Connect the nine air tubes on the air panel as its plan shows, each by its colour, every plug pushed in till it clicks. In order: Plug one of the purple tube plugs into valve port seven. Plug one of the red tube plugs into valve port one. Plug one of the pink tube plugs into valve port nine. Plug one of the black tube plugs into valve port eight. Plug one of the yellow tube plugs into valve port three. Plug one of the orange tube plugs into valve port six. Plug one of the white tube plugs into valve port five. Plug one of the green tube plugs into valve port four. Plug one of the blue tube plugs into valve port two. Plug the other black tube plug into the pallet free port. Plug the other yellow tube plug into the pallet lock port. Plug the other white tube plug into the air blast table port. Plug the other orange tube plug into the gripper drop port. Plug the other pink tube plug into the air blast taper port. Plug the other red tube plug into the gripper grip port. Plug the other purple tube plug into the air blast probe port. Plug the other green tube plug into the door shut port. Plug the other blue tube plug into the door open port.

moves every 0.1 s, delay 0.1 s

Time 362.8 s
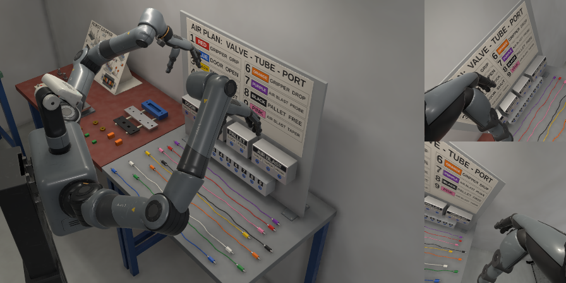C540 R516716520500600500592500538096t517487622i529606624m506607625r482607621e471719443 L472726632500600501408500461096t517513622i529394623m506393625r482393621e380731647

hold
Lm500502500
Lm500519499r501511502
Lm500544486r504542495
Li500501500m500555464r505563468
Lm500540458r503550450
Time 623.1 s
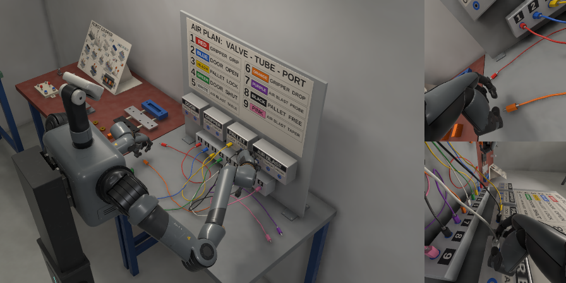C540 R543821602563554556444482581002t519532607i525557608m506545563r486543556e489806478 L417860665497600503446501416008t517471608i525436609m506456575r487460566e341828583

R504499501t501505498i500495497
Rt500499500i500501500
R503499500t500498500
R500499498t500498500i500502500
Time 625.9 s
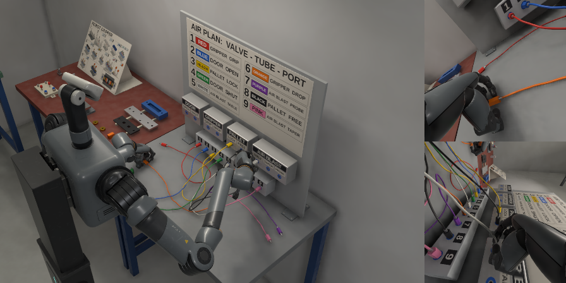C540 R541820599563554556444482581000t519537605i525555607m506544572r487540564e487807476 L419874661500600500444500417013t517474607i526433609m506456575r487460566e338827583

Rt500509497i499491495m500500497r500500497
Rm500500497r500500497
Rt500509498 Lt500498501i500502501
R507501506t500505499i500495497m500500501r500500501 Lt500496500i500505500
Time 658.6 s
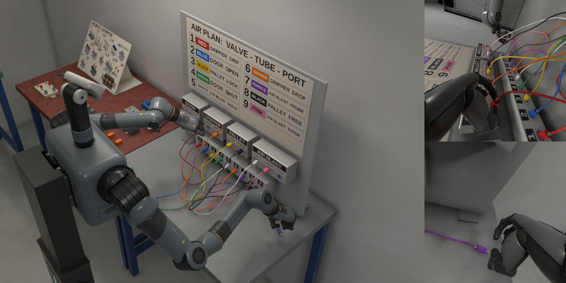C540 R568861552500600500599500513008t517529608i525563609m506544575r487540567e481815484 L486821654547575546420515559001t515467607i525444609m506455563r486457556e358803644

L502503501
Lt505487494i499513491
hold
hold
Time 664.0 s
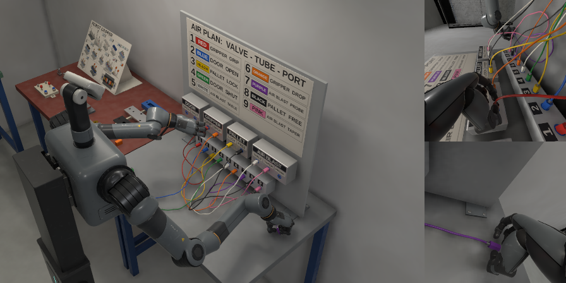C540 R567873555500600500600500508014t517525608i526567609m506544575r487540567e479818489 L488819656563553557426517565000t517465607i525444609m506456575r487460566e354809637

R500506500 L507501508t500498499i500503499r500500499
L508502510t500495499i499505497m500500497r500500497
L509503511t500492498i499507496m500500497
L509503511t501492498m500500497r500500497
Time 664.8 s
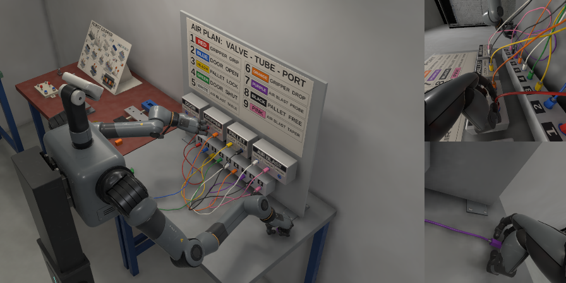C540 R567874555500600500600500508014t517525607i526567609m506544575r487540567e479818490 L490819658563553557426518565000t518463605i525445607m506456569r487460561e356809639

Rt500505500i499495500 L505503508t500498499i500502499m500500501r500500501
L504503507t500501500i500499500
Ri499495500 L502501504t500501500
Ri499496500 L500499501t500503501i500498501
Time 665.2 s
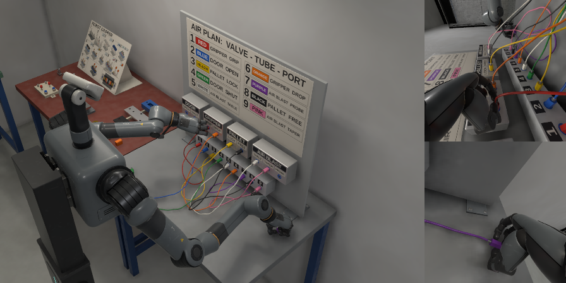C540 R567874555500600500600500508007t517530607i525563608m506544575r487540567e479818490 L490819658563553557426518565000t518463604i525444606m506456570r487460561e356809639

Rt500501500i499496500 L497494497498500502500t500504501i500497501
Rt500502501i499496501 L493488493495499504500t500504501i501495501
Rt501499500i500500501 L486482487492497506500t500503501i501495501m500500502r500500502
Rt501501499i500498499m500500498r500500498 L480480483490494509500t500503502i501496501m500500503r500500504
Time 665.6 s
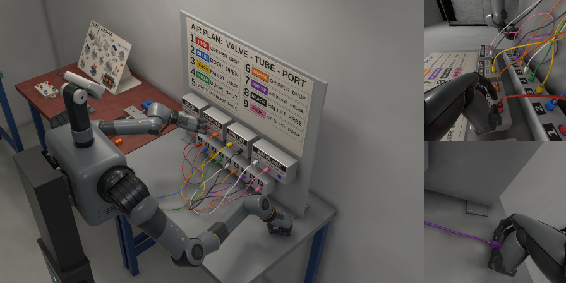C540 R568874555500600500600500508004t517530607i525559609m506544575r487540567e479818490 L487814655559560555424518562003t518468605i525439608m506456570r487460562e355807640

Rt501503499i500498498m500500497r500500497 L473484483488490511500i500497501m500500504r500500504
Rt501505499i500496498m500500497r500500497 L467492486487487511500t499502502r500500503
R499502500499500499500m500500497r500500497 L460507494487485509500
R500502500498498498500m500500497r500500497 L456520502487483508500m500500501
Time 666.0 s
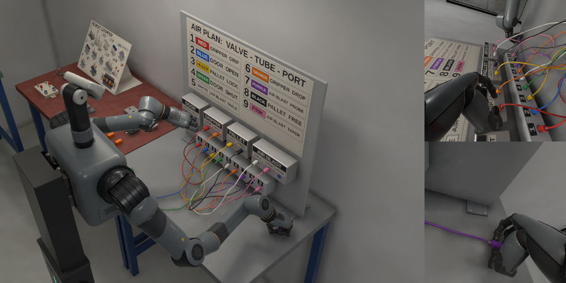C540 R567874555500600500600500508004t517531607i525558608m506544572r487540564e479818490 L474811649542575551413516547007t517470607i525437609m506456574r487460566e351806640

R500502501494493494500m500500497r500500497e503497495 L455528507488482507500t500501500
R500501501489488490500t500503499m500500497r500500497 L456531509489483506500e467509472
R500501501486485487500 L455534510490483506500
R500502501485483486500m500500497r500501497 L454534510490482506500
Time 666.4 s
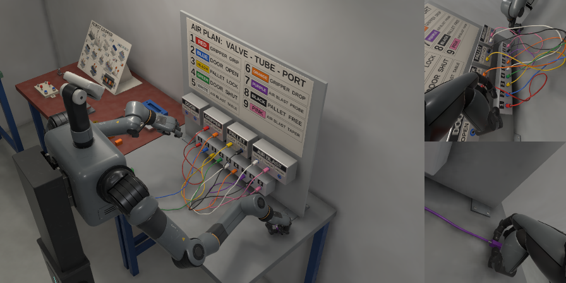C540 R568873556512599489597491521003t517531606i525558608m506544568r487540560e480817488 L454823652523586545403514521008t517471607i525437609m506456575r487460566e337809630

R500502500484482485500 L453534508490482505500
R500503500484482485500 L454535505492482504500
R500503499485482485500m500501498r500501499 L455535502494481503500
R500503499485482484500 L456534498495482502500
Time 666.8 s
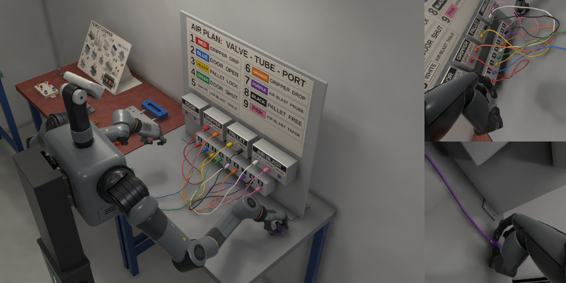C540 R568873556537589473585479549002t517532606i525558608m506544565r487541557e480816485 L433838654506593537401509493008t517471607i525437609m506456575r487460566e323810615

R500503499484482484500 L457533496497482501500
R500504498485483485500t501502501m500500501r500500501 L459532495498483501500
R500504498488486489500 L462530495498484500500
R501504498491490492500 L467526496498486500500
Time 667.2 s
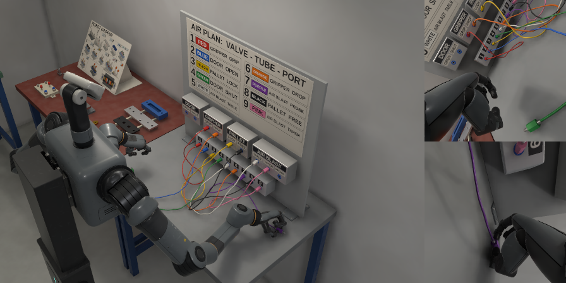C540 R569872556563571468564476573003t516532606i525558608m506545564r487542557e481815481 L414852653497595532406508467008t517471607i525437609m506456575r487460566e314810593

R501504498495494496500i499495499m500500499r500501499 L476519497498490501500
R501504498498498499500 L486512498499494501500
L494506499
L499502500500499500500
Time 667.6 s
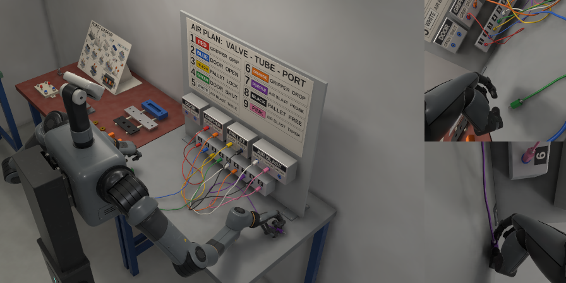C540 R569872556568566469558478579003t517531607i525558608m506545564r486543557e481814479 L404860651492595529411507454008t517471607i525437609m506456575r487460566e312808580

hold
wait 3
L502500500
L503500500
hold
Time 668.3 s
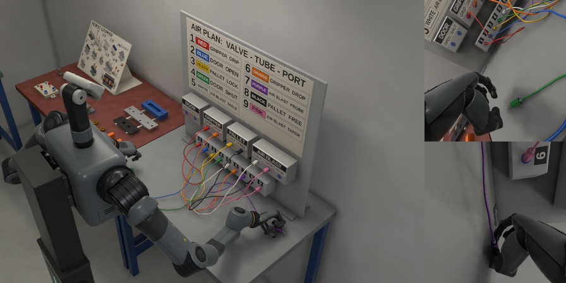C540 R569872556568566469558478579003t517531607i525558608m506545564r486543557e481814479 L404860652492595529411507454008t517471607i525437609m506456575r487460566e312809579

hold
hold
R501501498t502507497i500493496m500500501r500500501
R501497498499500501500t502512495i499489493
R500487498498499502500t503513495i499488493e506491492
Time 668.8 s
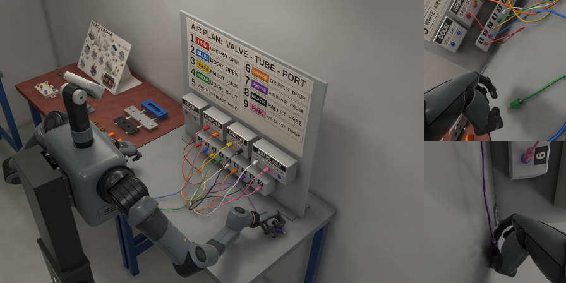C540 R569872555568566468558478579003t517532607i525558608m506545564r486543557e481814479 L405860652492595529411507454008t517471607i525437609m506456575r487460566e312809579

R498476498498497503500t503512496i499489494m500500499r500500499
R493465497498493504500t503512495i499488494
R488457496499489504500i499488493
R485449495500484504500t504513494i499487492
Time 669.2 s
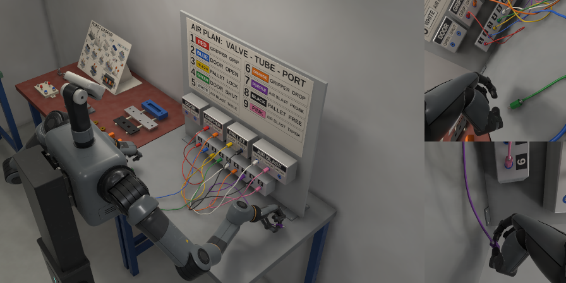C540 R567860554567569472552483583002t516532607i525557609m506545564r486543557e484809473 L405860652492595529411507454008t517471607i525437609m506456575r487460566e312809579

R482445493500481504500e510450457
R480442492501480503500e509439458
R479443493501479503500
R480447497501478504500
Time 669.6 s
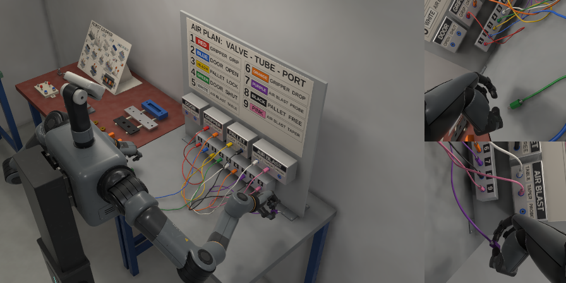C540 R559837552569572491528485595002t515533607i525557609m506545563r486543556e487789455 L405860651492595529411507454008t517471607i525437609m506456575r487460566e312809579

R483452501500478503500
R487460508500476503500
R491468515500475502500 L500500500
R496480512501482501500
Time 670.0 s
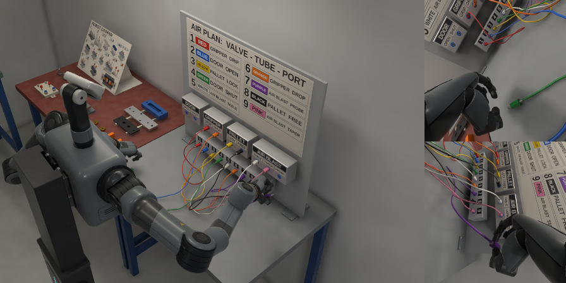C540 R551818555564575514495486599002t515533607i525557609m506545563r486543556e488761447 L405860651492595529411507454008t517471607i525437609m506456575r487460566e312809579

R500491507501490500500
R500497504500494500500
R500497504500496500500
R499497505500496501500
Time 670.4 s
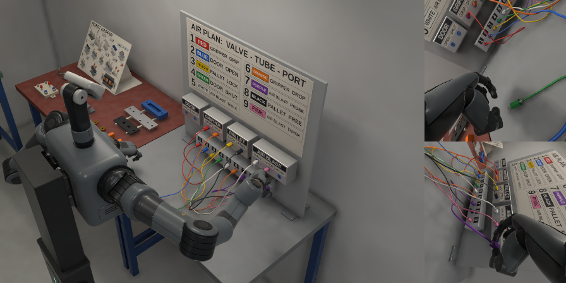C540 R551815558561575524480485597002t515533607i525557609m506545563r486543556e490752449 L405860651492595529411507454008t517471607i525437609m506456575r487460566e312809579

R500497505500495500500
R500497505500495500500
R499499505500496500500
R499498505500496500500
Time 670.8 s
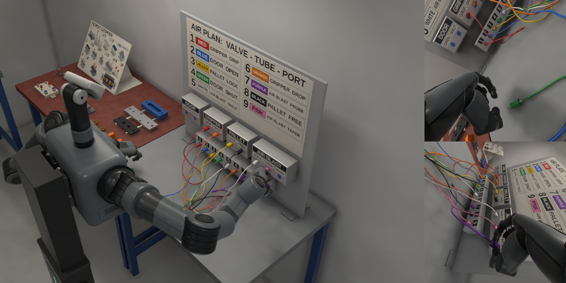C540 R551813561559575528474485595002t515533607i525557609m506545563r486543556e491748452 L405860651492595529411507454008t517471607i525437609m506456575r487460566e312809579

R499498504500495500500
R499497506500495500500
R499499506499495500500
R500498504499496500500e504480512
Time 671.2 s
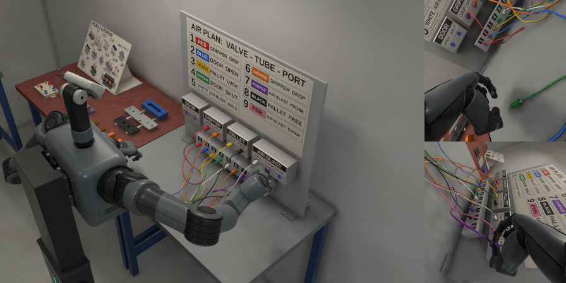C540 R550813563557575532467485593002t515533607i525557609m506545563r486543556e493744455 L405860651492595529411507454008t517471607i525437609m506456575r487460566e312809579

R502498507500494500500e506477517
R503500511500491499500e510479524
R506502513499489499500e512485526
R508510514499492500500e514498524
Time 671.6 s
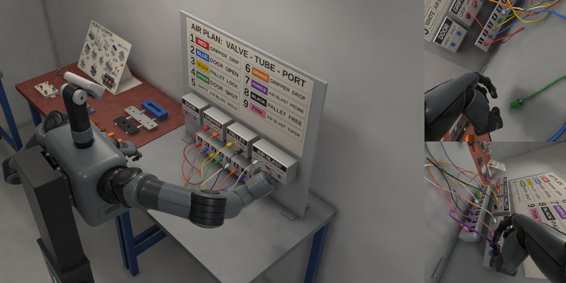C540 R551812567554575539457485589002t515533607i525557609m506545563r486543556e496735462 L405860651492595529411507454008t517471607i525437609m506456575r487460566e312809579

R510519513499495501500e514509520
R510520511e513514517
R509518509e510512514
R506512506e506508509
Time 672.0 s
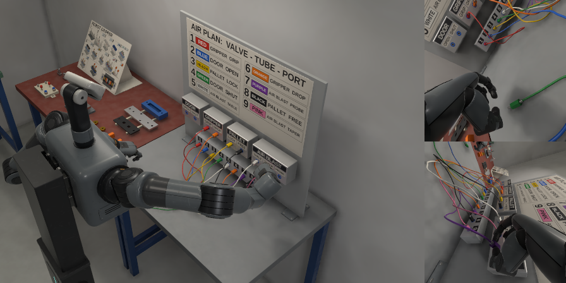C540 R556820573550576541451485586002t515533607i525557609m506545563r486543556e503738473 L405860651492595529411507454008t517471607i525437609m506456575r487460566e312809579

R503508504e504506506
Re502504502
Rt506513494
hold
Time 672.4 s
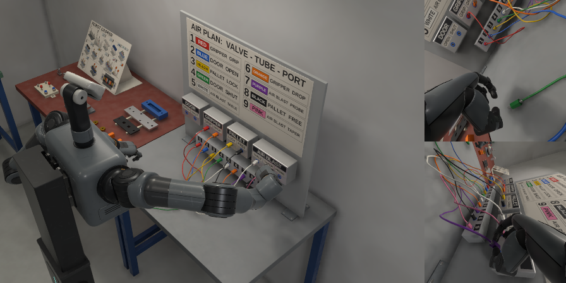C540 R557822574551576541451485586002t516532607i525557609m506545563r486543556e504740474 L405860651492595529411507454008t517471607i525437609m506456575r487460566e312809579

hold
hold
hold
hold
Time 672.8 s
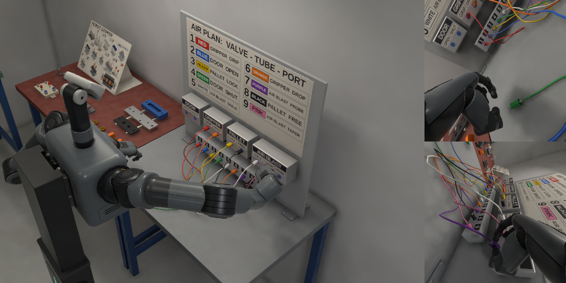C540 R557822574551576541451485586002t516532608i525557609m506545563r486543556e504740474 L405860651492595529411507454008t517471607i525437609m506456575r487460566e312809579

R500500499
hold
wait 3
Re499509493
R499500500e499517489
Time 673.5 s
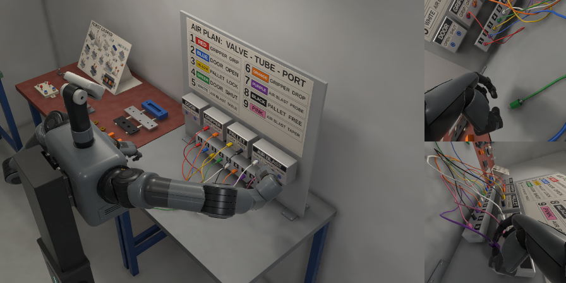C540 R557822574551576541451485586002t516532608i525557609m506545563r486543556e504740474 L405860651492595529411507454008t517471607i525437609m506456575r487460566e312809579

R500500499501500500500e499518490
Re499519491
R500500500e498518490
Re498516492
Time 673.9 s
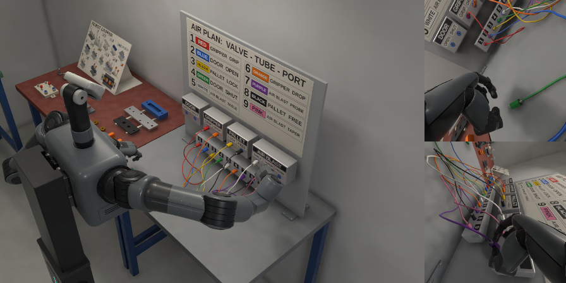C540 R557822574551575542451485586002t516532608i525557609m506545563r486543556e503747470 L405860651492595529411507454008t517471607i525437609m506456575r487460566e312809579

Re498516493
Re498518493
Re498519494 Le501500500
Re498519495 Le501500499
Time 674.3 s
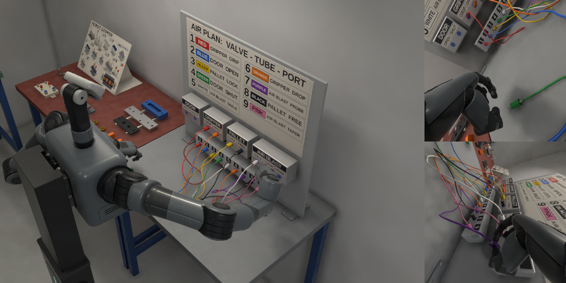C540 R557822574551575542451485586002t516532608i525557609m506545563r486543556e503755467 L405860651492595529411507454008t517471607i525437609m506456575r487460566e312809579

Re497519496
R500500499500500501500e497520496
Re496521496
Re496521497
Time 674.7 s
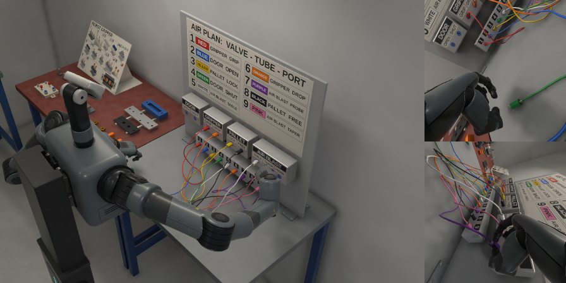C540 R557822574551575542451485586002t517532608i525557609m506545563r486543556e501763465 L405860651492595529411507454008t517471607i525437609m506456575r487460566e312809579

R500500500e495523498
Re494526499
Re495522500
R501500499
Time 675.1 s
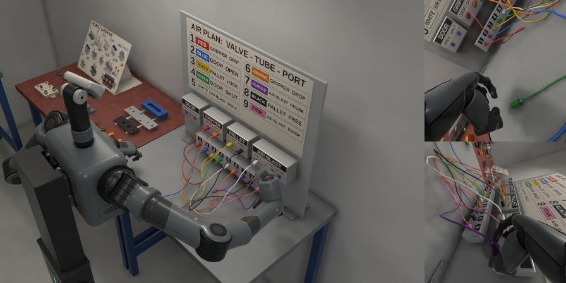C540 R557822574550576542451485586002t517532608i525557609m506545563r486543556e499775464 L405860651492595529411507454008t517471607i525437609m506456575r487460566e312809579

hold
hold
hold
R503500504500502500500
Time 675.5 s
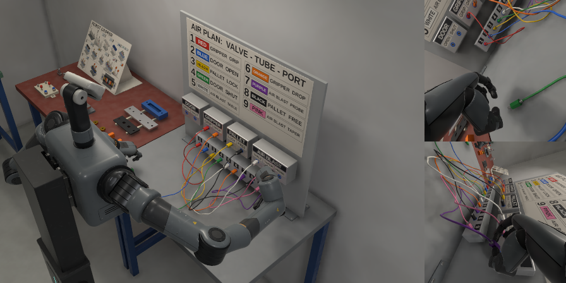C540 R557822573550576542451485586002t517532608i525557609m506545563r486543556e499776464 L405860651492595529411507454008t517471607i525437609m506456575r487460566e312809579

R506499508499503501500
R507498510498503501500
R508498510498503501500t504512494i499489493
R507499507
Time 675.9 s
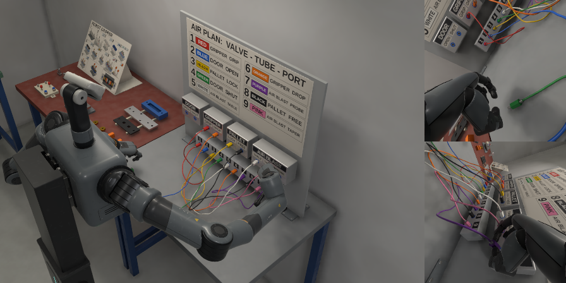C540 R560822576551577539454486588002t517532608i525557609m506545563r486543556e501775467 L405860651492595529411507454008t517471607i525437609m506456575r487460566e312809579

R504500505501500499500
R502499502502499498500
R502497501503499497500
R502496501504498495500
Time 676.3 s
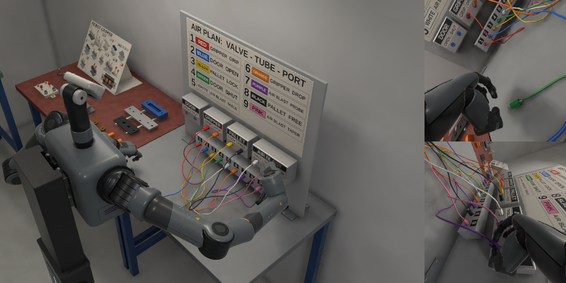C540 R561822578553575540454485588002t517532608i525557609m506545563r486543556e501776469 L405860651492595529411507454008t517471607i525437609m506456575r487460566e312809579

R502496501506497492500t504512495
R501495501509497489500
R502496501511497487500
R503497501508498490500
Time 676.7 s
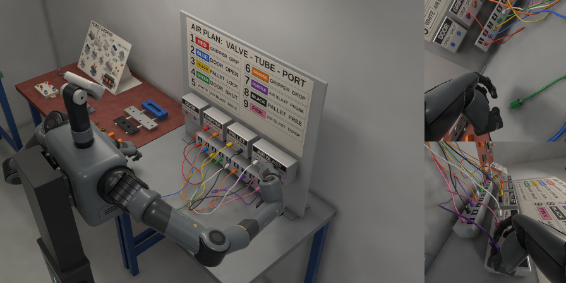C540 R561820579559564549448483584003t519531608i525557608m506545563r486543556e498781467 L405860651492595529411507454008t517471607i525437609m506456575r487460566e312809579

R503499501
R503500501501500498500
R503500501t500513494i499490495
hold
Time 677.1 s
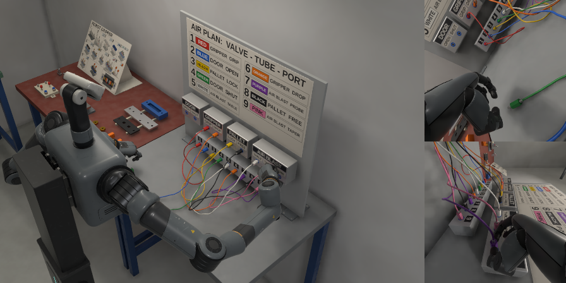C540 R562820579562558553446483582003t520531608i525556608m506545563r486543556e496787466 L404860651492595529411507454008t517471607i525437609m506456575r487460566e312809579

hold
hold
hold
R503500501502500499500t501515493i499488493
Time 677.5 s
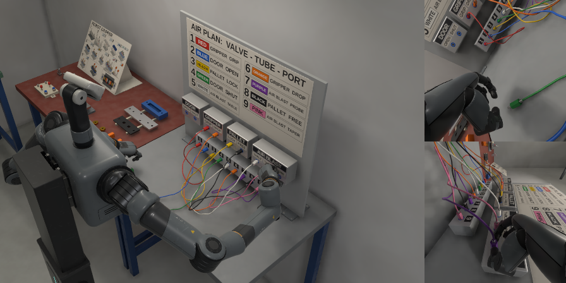C540 R562820579562557553446483582003t519531608i525557608m506545563r486543556e495788466 L404860651492595529411507454008t517471607i525437609m506456575r487460566e312809579

R504500501503500497500t502520490i499484490
R504501502502500497500t503520489i499483489
R504500502502500498500t503521489i498482488
R506500504
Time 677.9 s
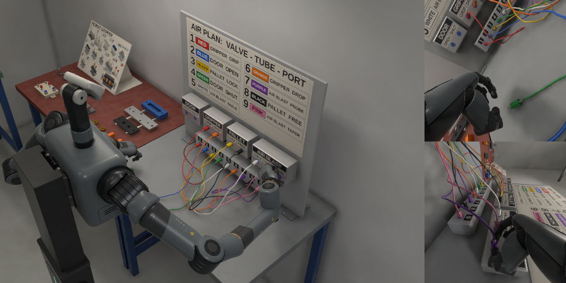C540 R562820579564554555445482581002t518532608i525557609m506545563r486543556e494790466 L405860651492595529411507454008t517471607i525437609m506456575r487460566e312809579

R507500506500500499500
R507500505500500499500
hold
hold
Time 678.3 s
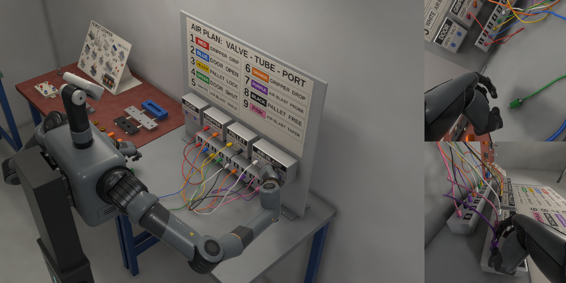C540 R563820580564553556444482581002t517532607i525557608m506545563r486543556e494791468 L404860651492595529411507454008t517471607i525437609m506456575r487460566e312809579

R505500503
hold
hold
hold
hold
